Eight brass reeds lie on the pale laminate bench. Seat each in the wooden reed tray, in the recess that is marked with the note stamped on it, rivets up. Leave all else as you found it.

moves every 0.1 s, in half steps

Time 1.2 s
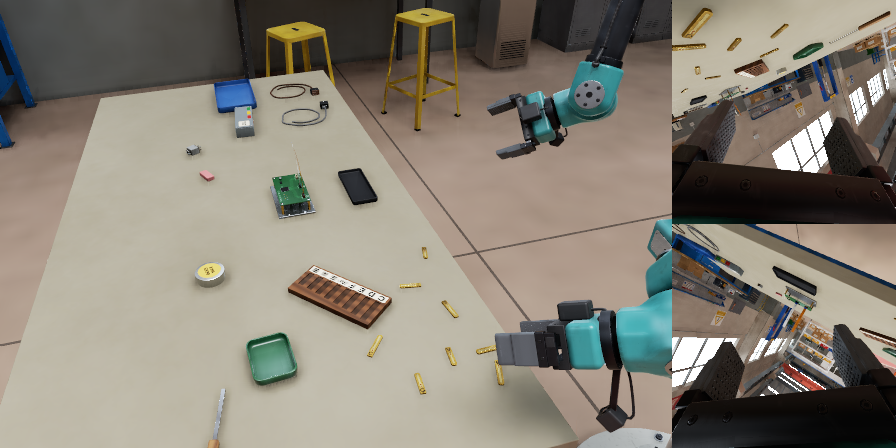C535 R577627518414543526508564423094 L551636375417541538445451432094

R500500500500500500495 L500500500500500500497
R488500491499496498500 L503490490498502499500
R467500477497488497486 L506474477492506498489
R447506459494480492500 L514464456485510496500
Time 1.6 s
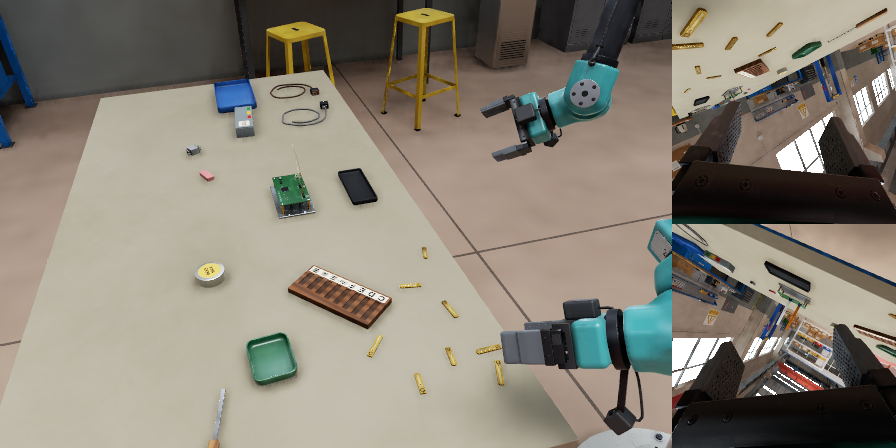C535 R572627514413545520514562423093 L552632372419544539442449436082

R430514444492472485477 L522464435476516489494
R423522432493466479500 L525472422471518486500
R426528428494464478481 L525482422467516483493
R431530425494462478500 L522488425465514482500
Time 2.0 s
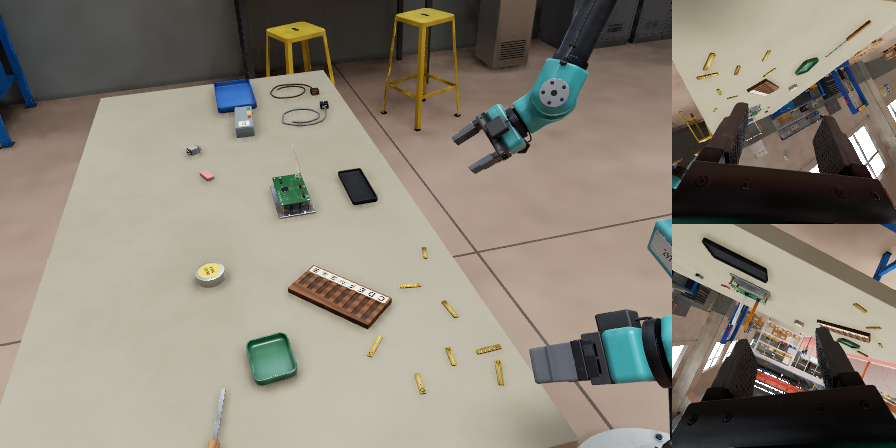C535 R556633499419559497542554427061 L558627356429561536430444456069

R439530427496462476489 L521492429465512482495
R447532430497462474500 L520494433465510482500
R452532433499462475489 L522498435465510482495
R458532435500462475500 L519500437468510481500
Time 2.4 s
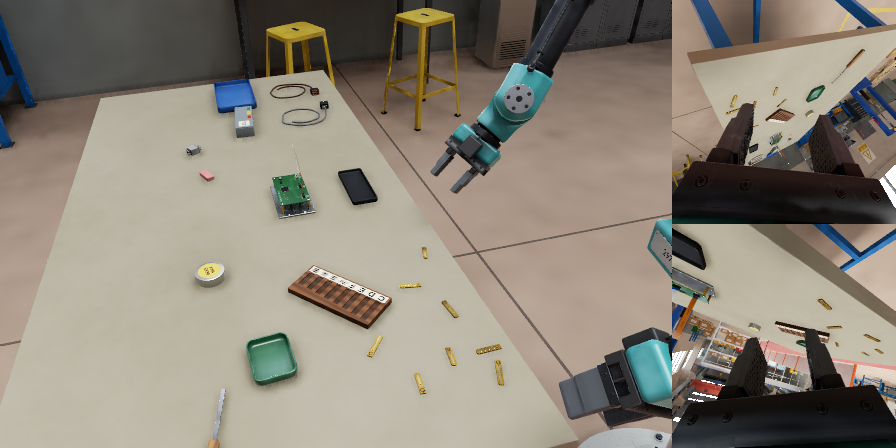C535 R544640484436572475570542442041 L562626341441577524419445478059

R460536433501460473491 L519500437466508480500
R468532444501464473500 L517502445468506481500
R477524454502470478500 L516504448471506484500
R483520462503474482500 L516504450473506484500
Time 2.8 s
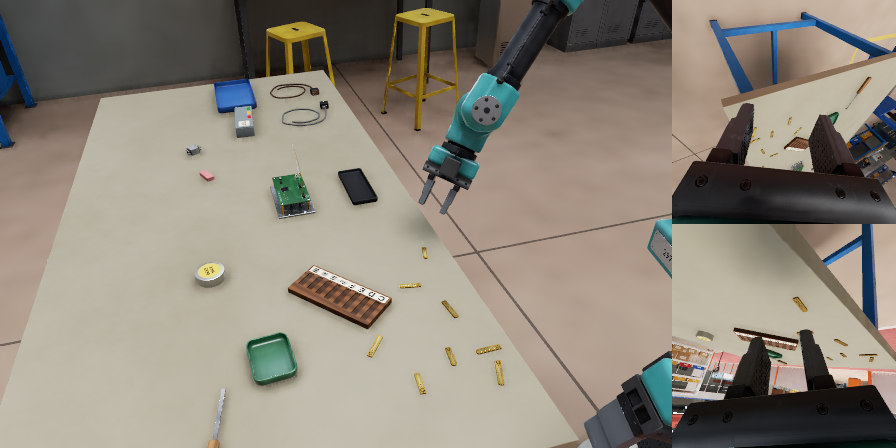C535 R538646473458583463588529463034 L566627329453588507412453494059

R485524463503474480500 L516506448469506483500
R486530461504470476500 L517508446468504481500
R488534461507466473500 L515510452472504482500
R490536468507468473500 L511512466479504486500
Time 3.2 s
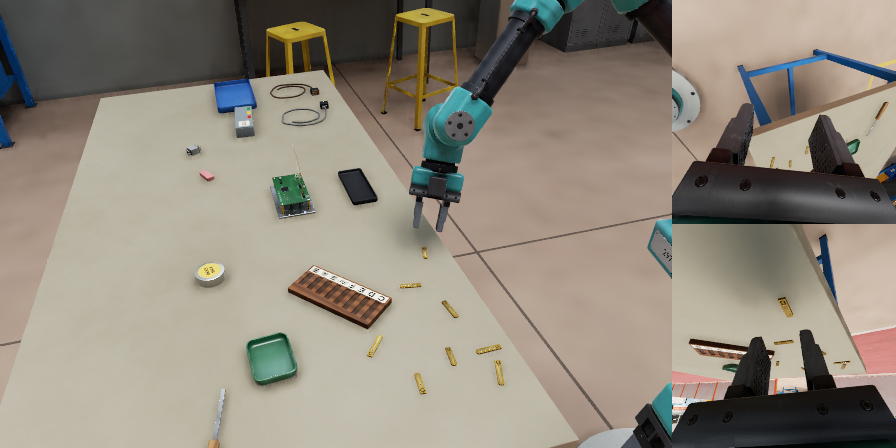C535 R535653465483590460598512486034 L570629318465593489406466506059

R492532475506474477500 L506514477488502491500
R495528482505480483500 L503512488495500495500
R497522489503486488500
R499514496502494492500 L500502500499500498500
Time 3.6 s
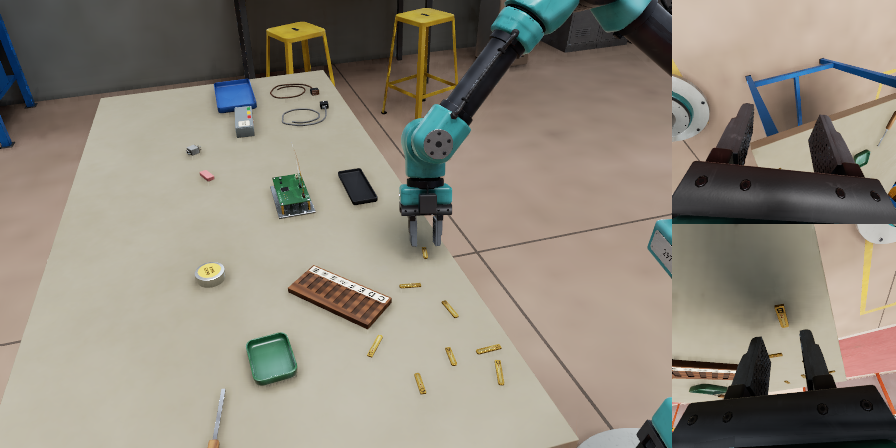C535 R534659461499592462600501500034 L570631316469594485405469508059

R501506498
L500500500500500500500
L502500501
hold
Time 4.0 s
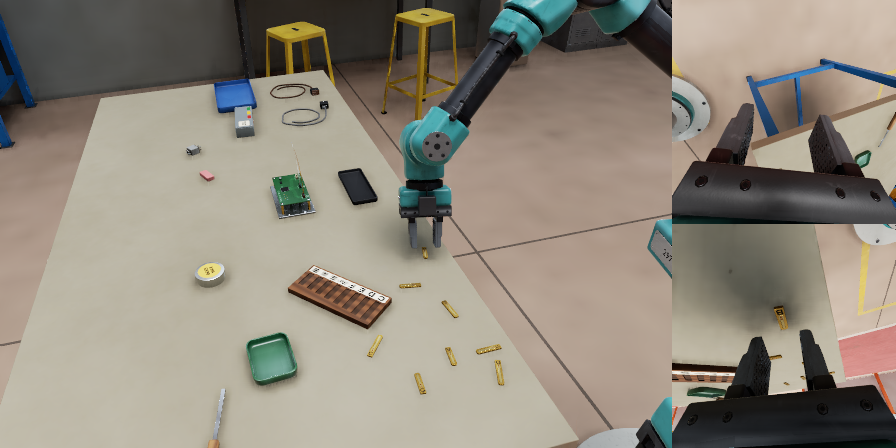C535 R534659461500593462600500500034 L570631316469594485405470508059

R499502502500500500488
R501514502
R504524501
R504526501
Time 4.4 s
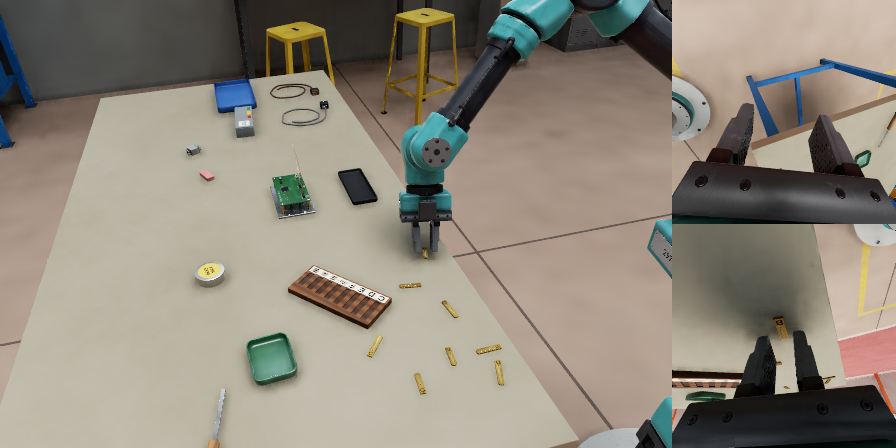C535 R535663461500593462600500500022 L570631316469594485405470508059

R502522501
R500516500
R500508500
hold
R500510500
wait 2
R500502500
R500498500
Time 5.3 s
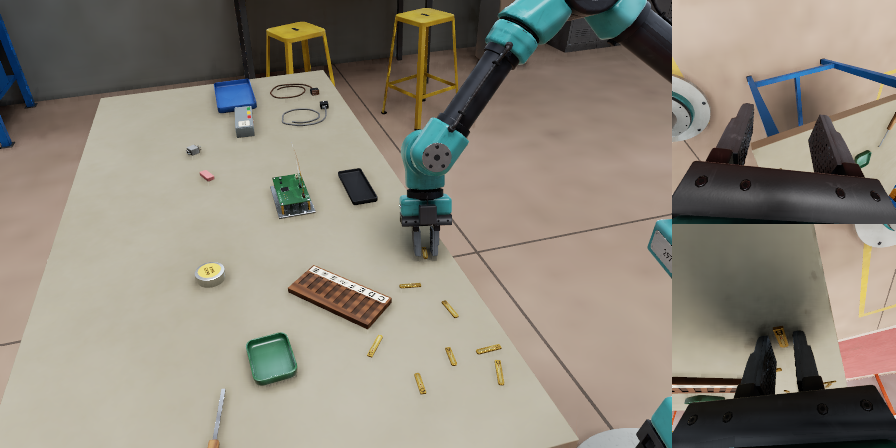C535 R535664461500593462600500500022 L570631316469594485405470508059

R500496500
hold
hold
R500500500500500500478
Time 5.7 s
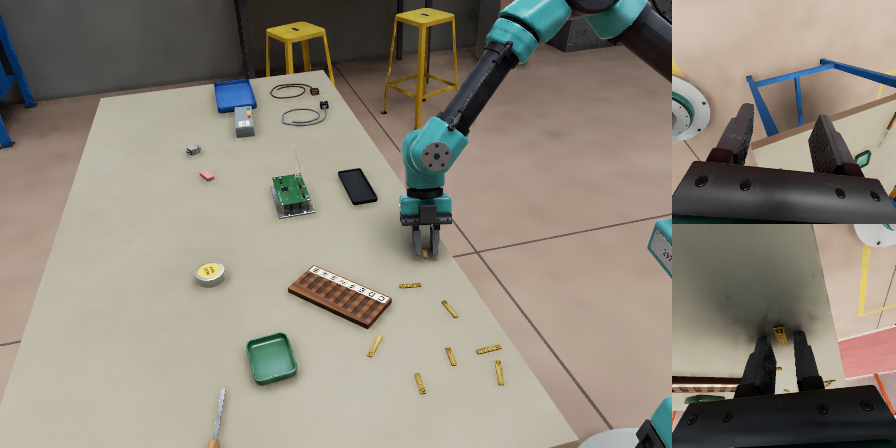C535 R535664461500593462600500500022 L570631316469594485405470508059

hold
hold
hold
hold
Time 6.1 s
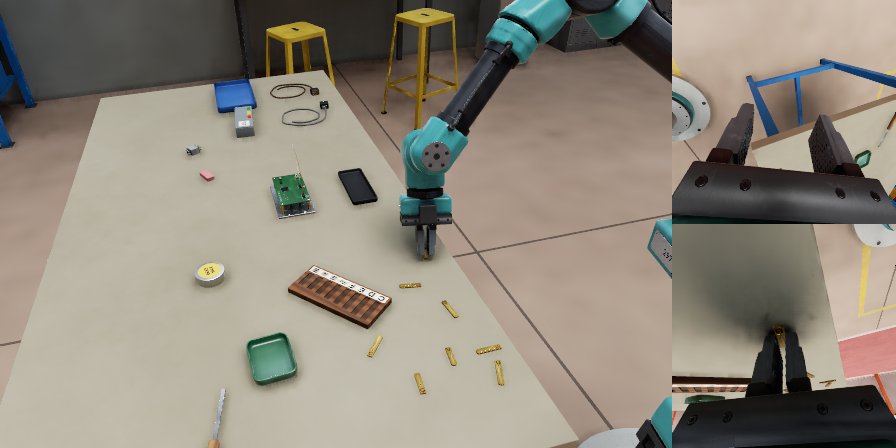C535 R535664461500593462600500500008 L570631316469594485405470508059

hold
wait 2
R500488500
R500476500
R500472500
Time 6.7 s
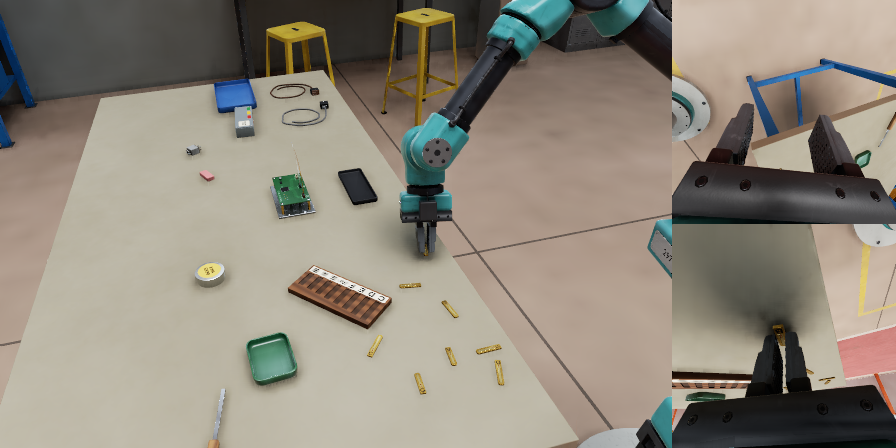C535 R535661461500593462600500500008 L570631316469594485405470508059

R500476500
R500484500
hold
R500500500
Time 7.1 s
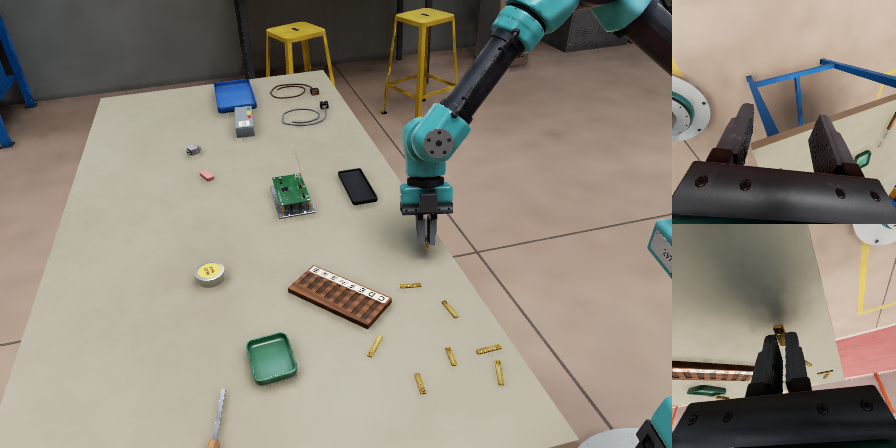C535 R535658461500593462600500500008 L570631316469594485405470508059

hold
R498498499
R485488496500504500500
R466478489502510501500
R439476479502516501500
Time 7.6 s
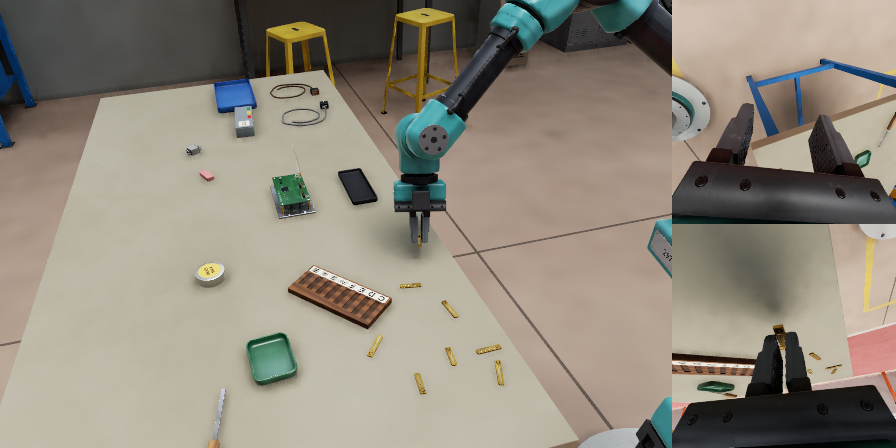C535 R530655460498593463600500495008 L570631316469594485405470508059

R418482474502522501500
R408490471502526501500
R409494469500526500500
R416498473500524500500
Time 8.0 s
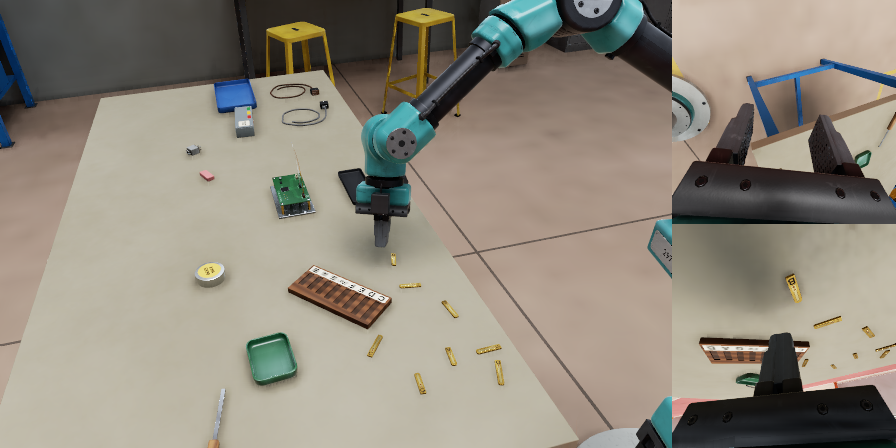C535 R510652453492593464597499476000 L570631316469594485405470508059

R446500483499516502500
hold
hold
R500500500500500500536
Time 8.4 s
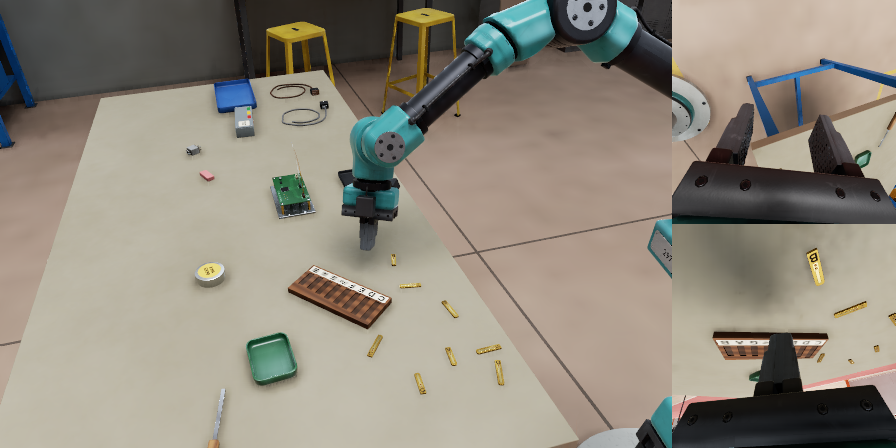C535 R506652452490593465596500472000 L570631316469594485405470508059

hold
hold
hold
R500500500
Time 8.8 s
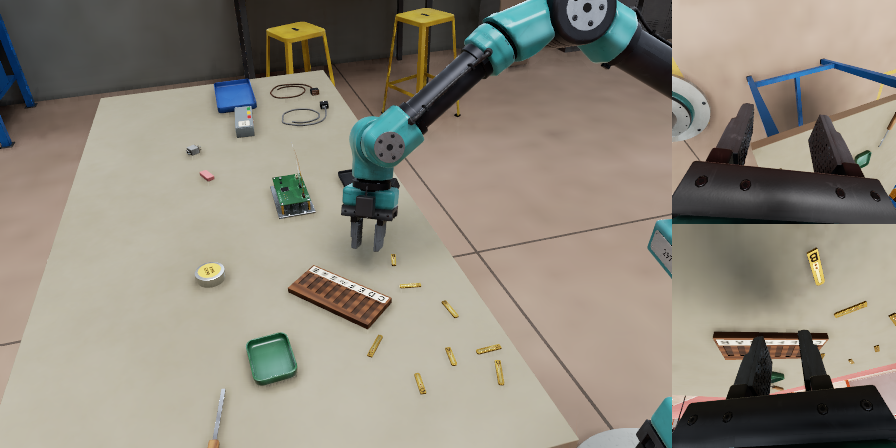C535 R506652452490593465596500472035 L570631316469594485405470508059

hold
hold
hold
R514500504500492500500
R527502507500484500500
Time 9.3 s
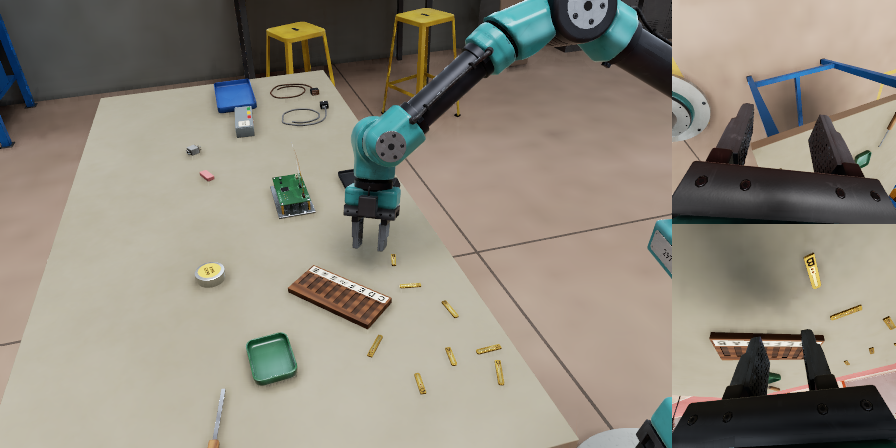C535 R508653452491593464597500476036 L570631316469594485405470508059

R541512511500478500497
R550522514500474500497
R546526513498476499500
R537524510498480499500
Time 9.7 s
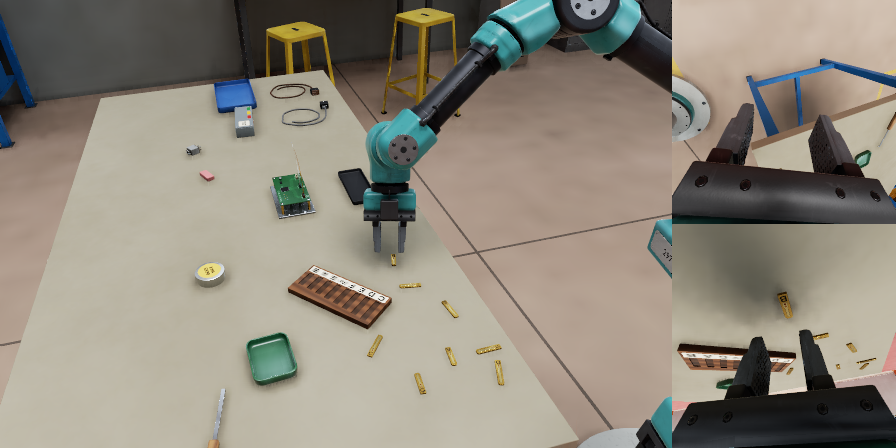C535 R517657455498593463600500493033 L570631316469594485405470508059

R523520506500488500500
R512512503500494500500
hold
hold
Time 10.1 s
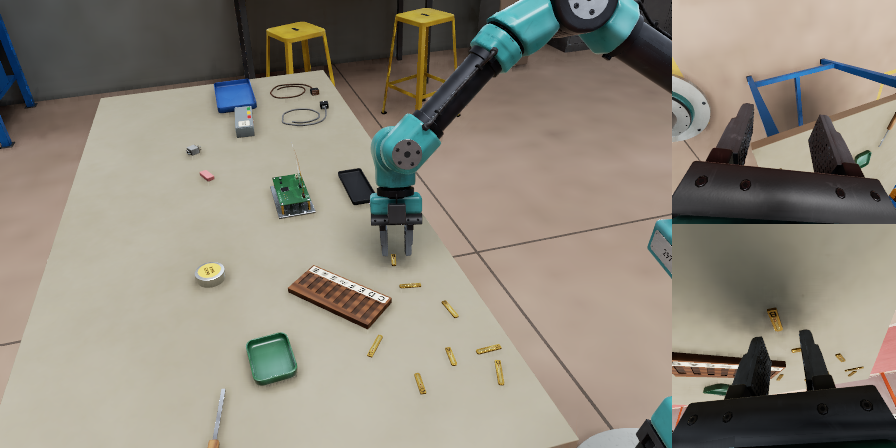C535 R520659456499593463600500498033 L570631316469594485405470508059

hold
R498512501500500500489
R496522501
R496524501
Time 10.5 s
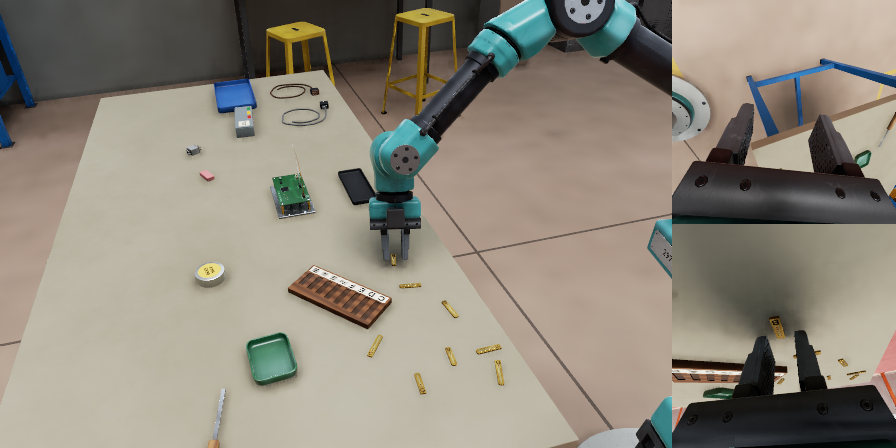C535 R519662456499593463600500498022 L570631316469594485405470508059

R496518501
R498514501
R500508500
hold
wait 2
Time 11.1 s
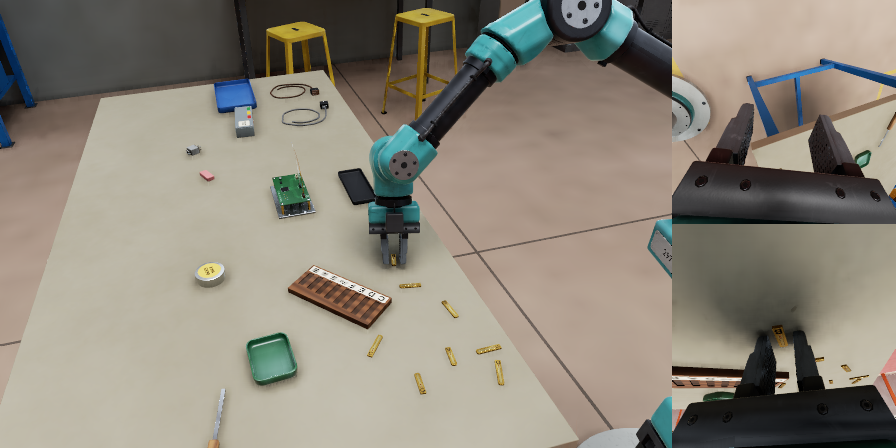C535 R519664456499593463600500498022 L570631316469594485405470508059

R500502500
R500498500
hold
hold
R500500500500500500478
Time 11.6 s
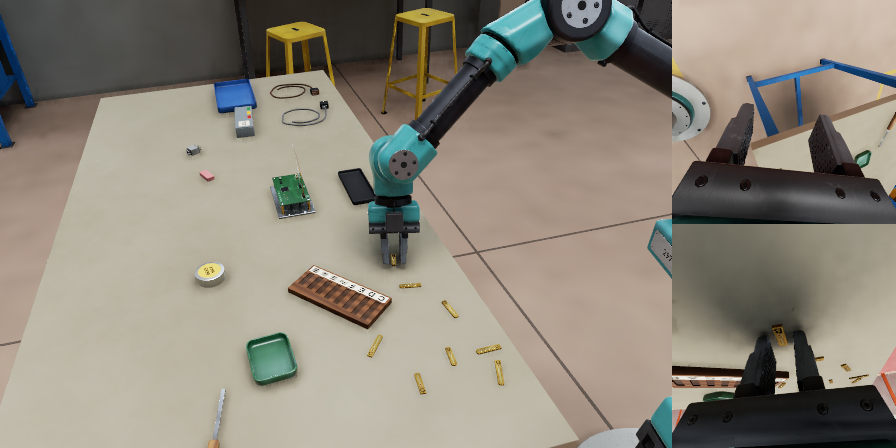C535 R519664456499593463600500498022 L570631316469594485405470508059

hold
hold
hold
hold
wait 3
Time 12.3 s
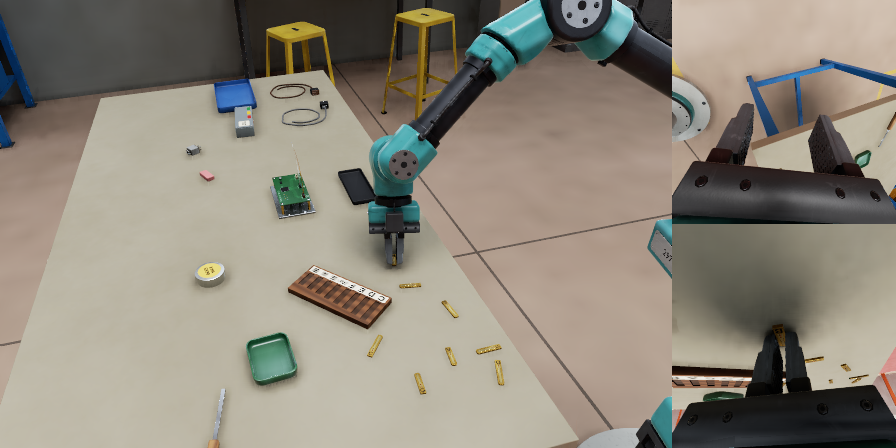C535 R519664456499593463600500498008 L570631316469594485405470508059

R500488500
R500476500
R500472500
R500476500
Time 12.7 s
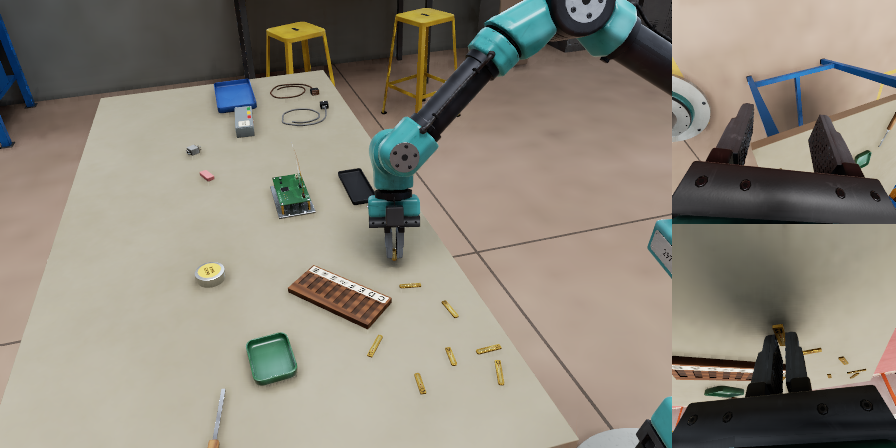C535 R519660456499593463600500498008 L570631316469594485405470508059

R500484500
hold
hold
R481484493500508500500
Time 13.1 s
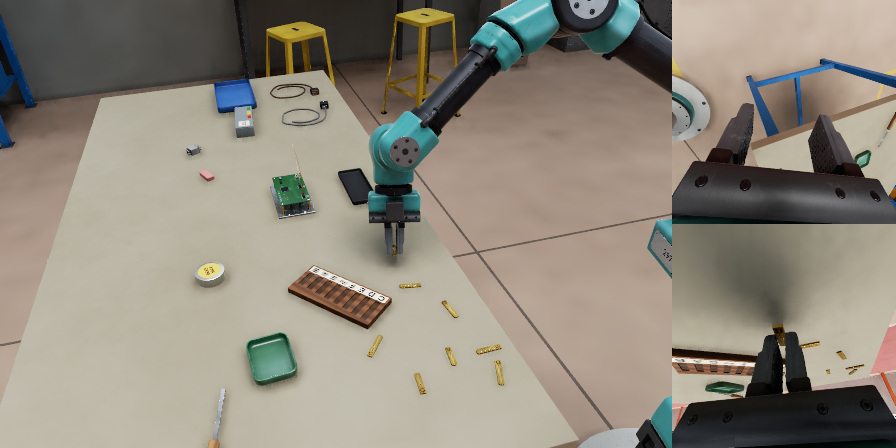C535 R519658456499593463600500498008 L570631316469594485405470508059

R458470487500516500500
R432472477502524501500
R408482471502534501500
R399494466502538501500
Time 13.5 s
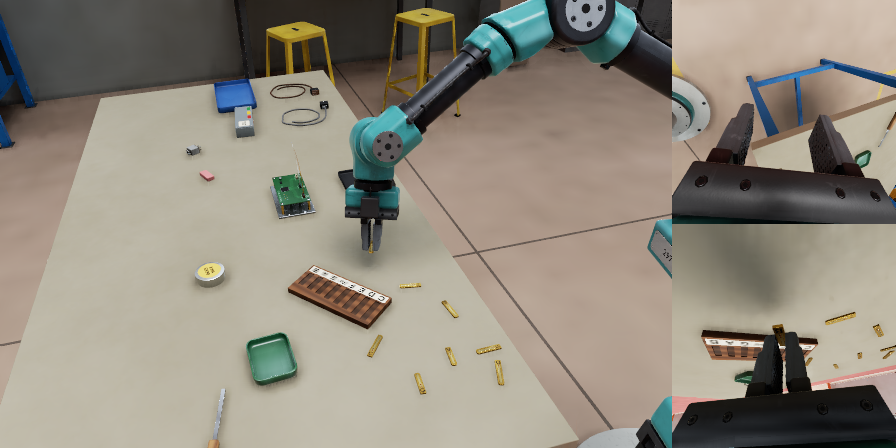C535 R505653451493593464598500480008 L570631316469594485405470508059

R397502466502538501500
R401508467499538502500
R403514468499538502500
R420522474499532502500
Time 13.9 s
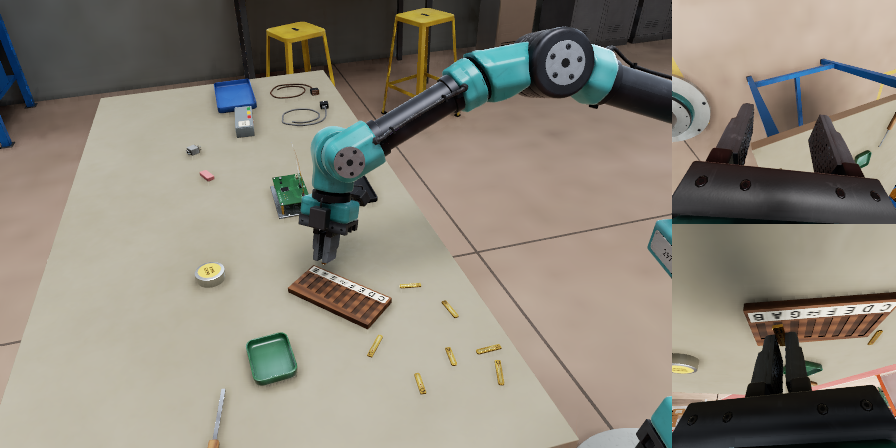C535 R483654444483593468588500453008 L570631316469594485405470508059

R441530482498524501500
R463526490498514501500
R485518496499506502500
R496508499
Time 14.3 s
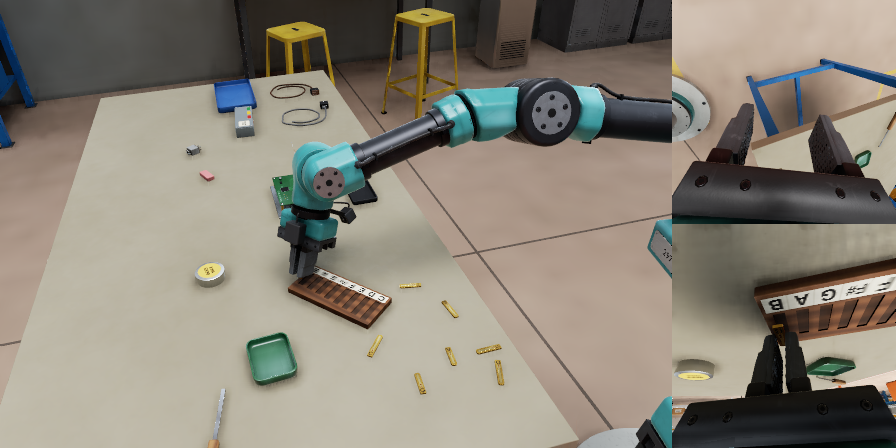C535 R475658442479593469582500443008 L570631316469594485405470508059

hold
hold
hold
R501502498
R503506497
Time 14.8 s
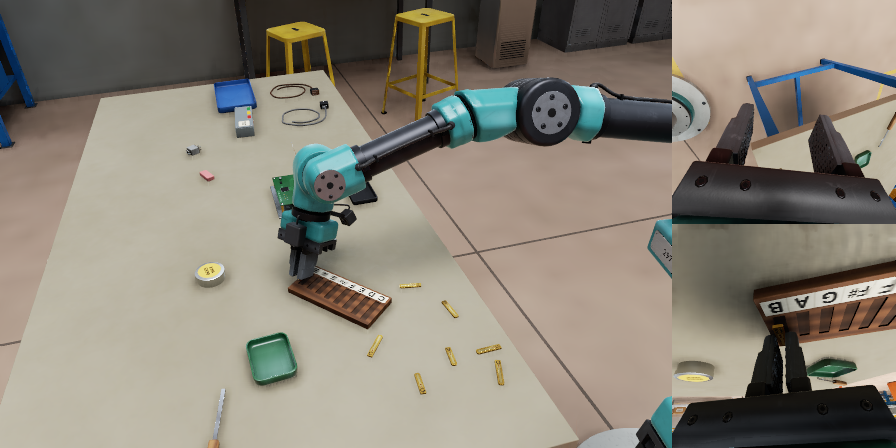C535 R475659441478593469582500443008 L570631316469594485405470508059

R503508497
R501508498500498500500
R500510500
R500508500
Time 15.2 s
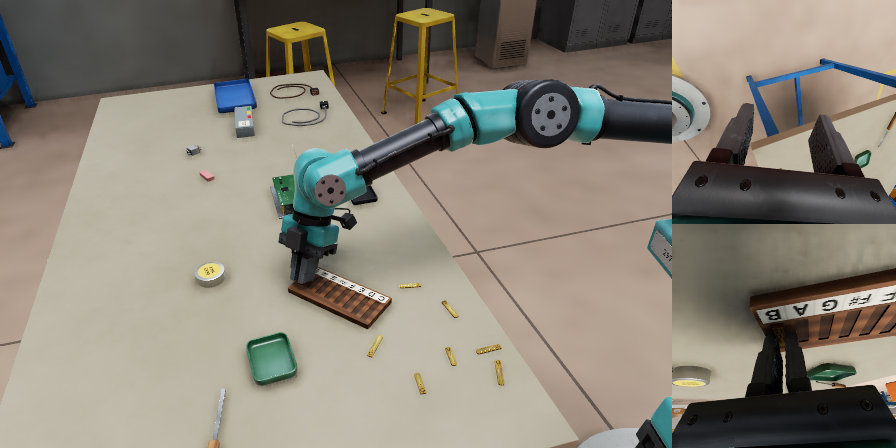C535 R475661441479593469582500443008 L570631316469594485405470508059

hold
R500502500
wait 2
R500502500500500500510
R500502500500500500504
R500494500500500500517
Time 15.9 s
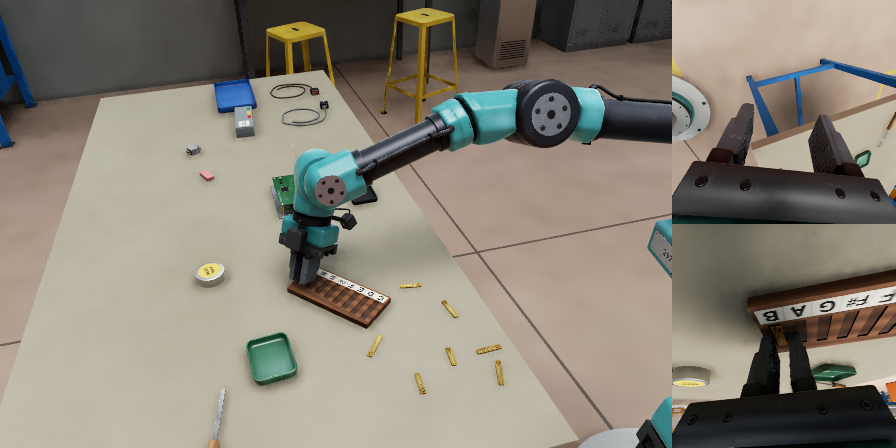C535 R475661441479593469582500443012 L570631316469594485405470508059

R500480500
R500472500
R500478500
R500488500
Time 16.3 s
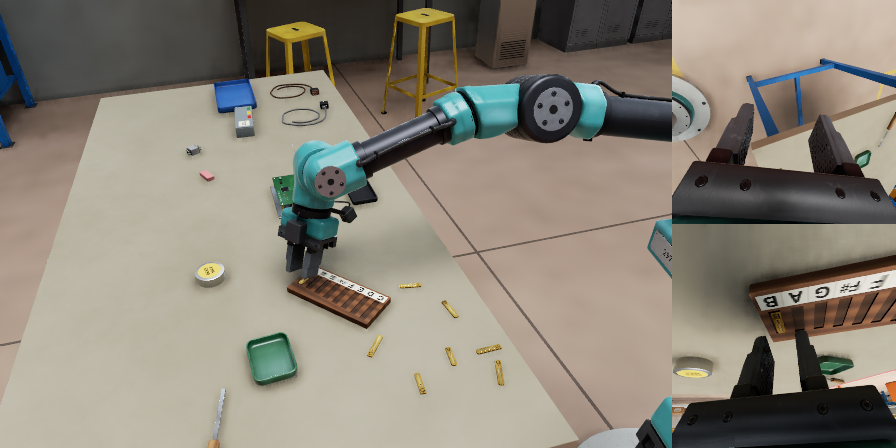C535 R475657441479593469582500443026 L570631316469594485405470508059

hold
hold
hold
R517488490510488503500
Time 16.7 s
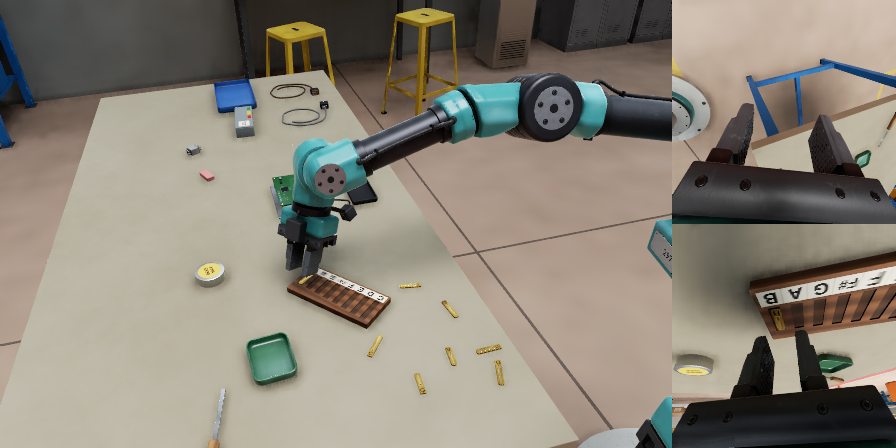C535 R476656441479593470583501444026 L570631316469594485405470508059

R537478479519474507500
R557478466528458512500
R570488463534448511500
R576492456536440512500
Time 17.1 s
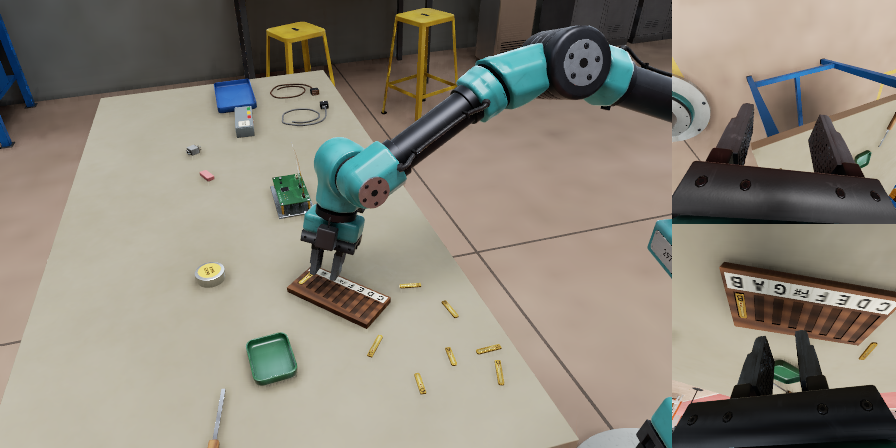C535 R489652433479596484596517477026 L570631316469594485405470508059

R576498458534438513500
R574500458532436513500
R572500457530436510500
R569502459529436508500
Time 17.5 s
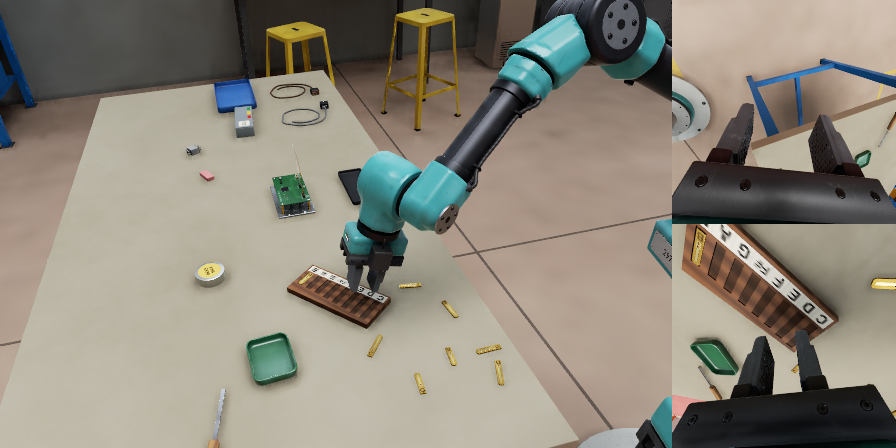C535 R505652424475597496592525529026 L570631316469594485405470508059

R569500459527434507500
R569500459525434507500
R569500459523432506500
R567504458521432506500
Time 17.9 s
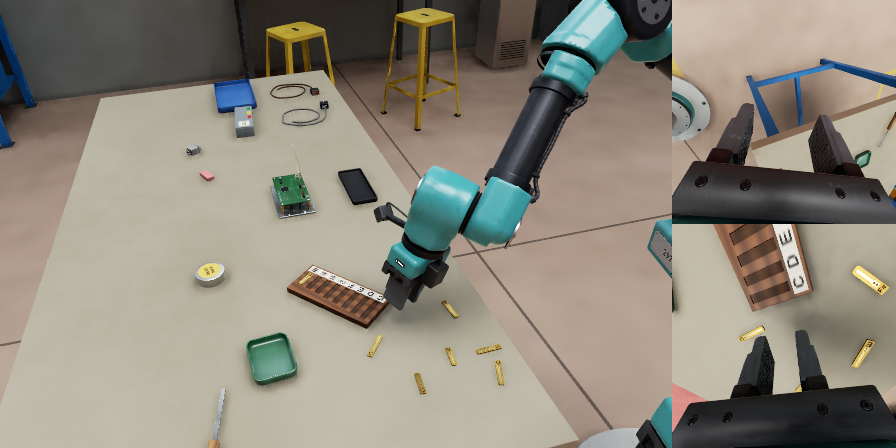C535 R520652415470595500563520575026 L570631316469594485405470508059

R565506460519434505500
R565508458518432503500
R565510460516432502500
R565514458516432500500
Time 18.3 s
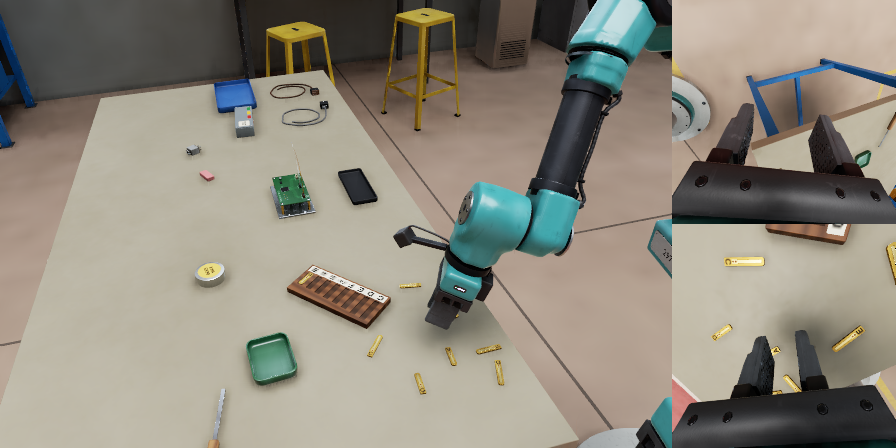C535 R534654406468595497517509598026 L570631316469594485405470508059

R565518460515432500500
R553518465511442499500
R540518474509456498500
R528516483504472499500
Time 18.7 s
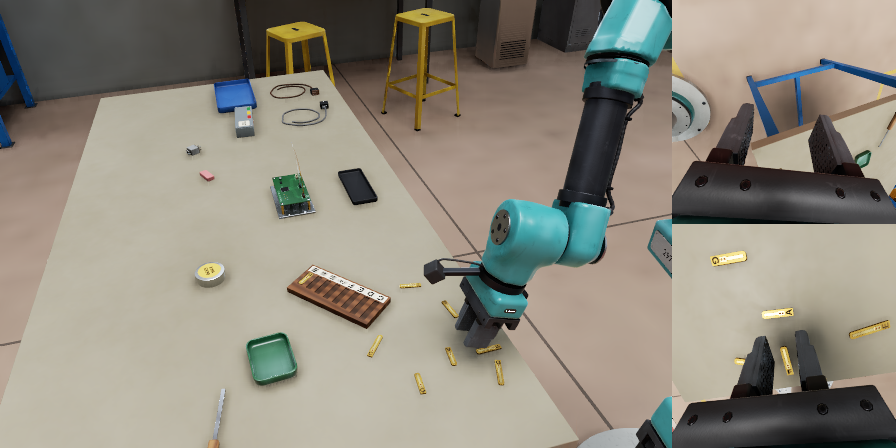C535 R545658398470595493477500597026 L570631316469594485405470508059

R512514493502486501500
R504508499500494500500
hold
R500500500
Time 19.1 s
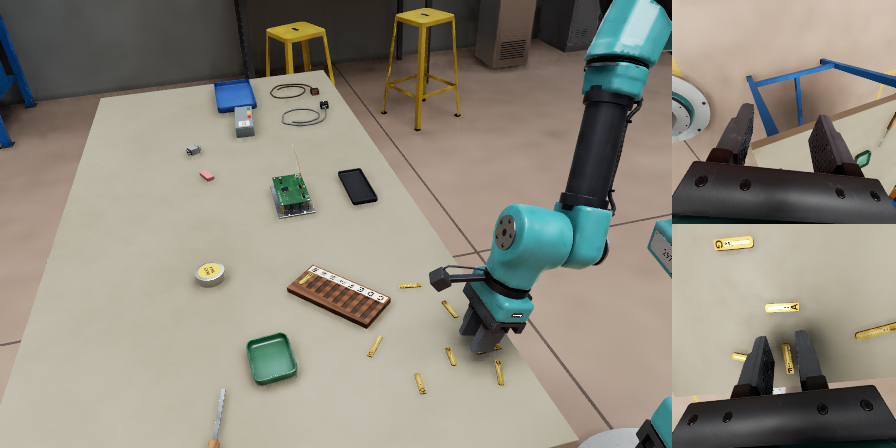C535 R546660398470595492473500596026 L570631316469594485405470508059

hold
R500502500500500500493
R500510500
R502520501
R502524499
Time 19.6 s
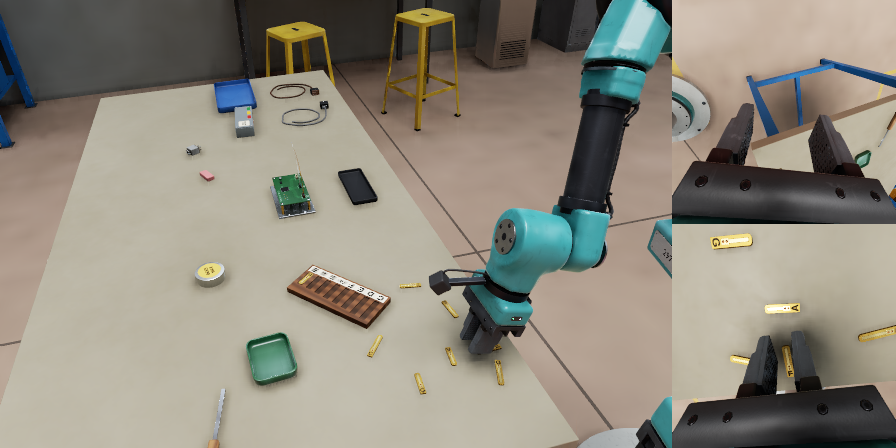C535 R546662398470595492473500596019 L570631316469594485405470508059

R500520500
R500512500
R500506500
R500504500
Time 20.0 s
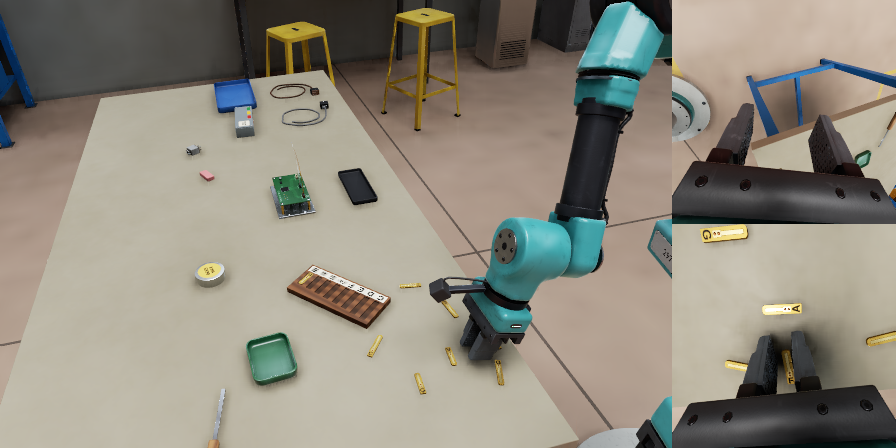C535 R546665398470595492473500596019 L570631316469594485405470508059

hold
hold
R500500500
R500498500
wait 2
R500500500500500500481
hold
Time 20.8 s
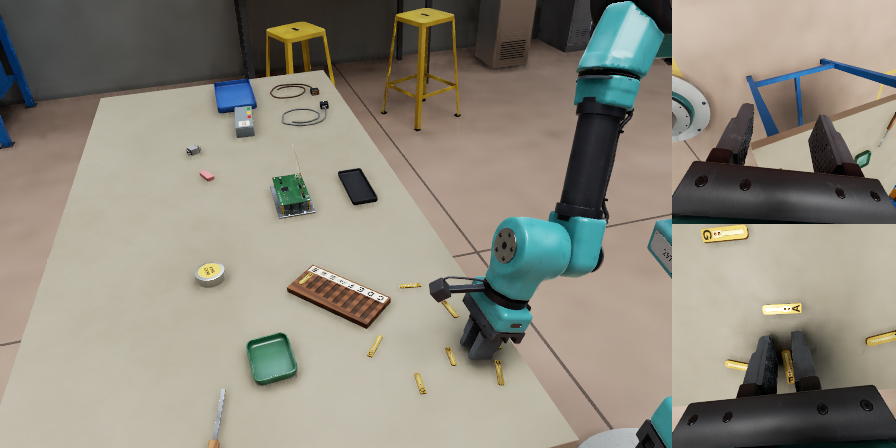C535 R547665398470595492473500596014 L570631316469594485405470508059

hold
hold
hold
hold
R500488500
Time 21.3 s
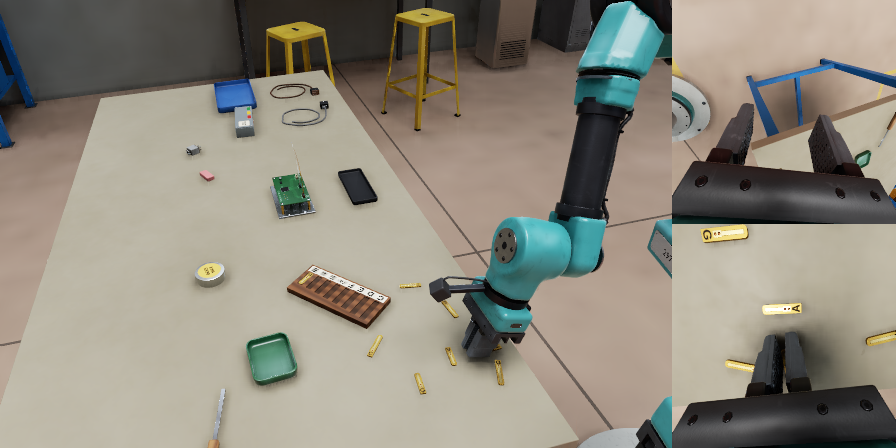C535 R547665398470595492473500596008 L570631316469594485405470508059

R500476500
R500472500
R500476500
R500484500
